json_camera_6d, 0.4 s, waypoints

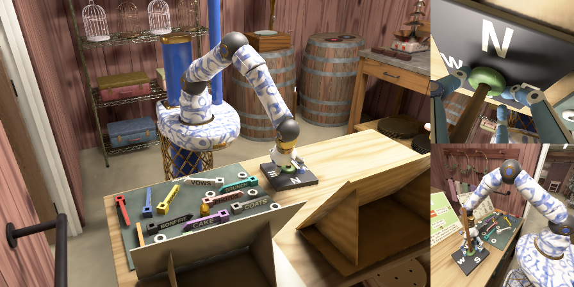R 251 96 1251, 8 55 83, -100 7 5, 55, tips 0 -59 147, 0 7 143, -35 20 147. Base. Camera 731, -4 -88 -48
{"arm": {"position": [0.251, 0.096, 1.251], "rotation": [0.031, 0.835, -0.550, -0.996, 0.072, 0.054], "gripper": 0.055, "thumb": [0.000, -0.059, 0.147], "index": [0.000, 0.007, 0.143], "middle": [-0.035, 0.020, 0.147]}, "base": [0.000, 0.000, 0.000]}

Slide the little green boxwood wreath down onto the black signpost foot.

{"arm": {"position": [0.251, 0.095, 1.251], "rotation": [0.031, 0.834, -0.551, -0.996, 0.073, 0.054], "gripper": 0.061, "thumb": [0.000, -0.067, 0.146], "index": [0.003, 0.009, 0.145], "middle": [-0.034, 0.019, 0.147]}, "base": [0.000, 0.000, 0.000]}
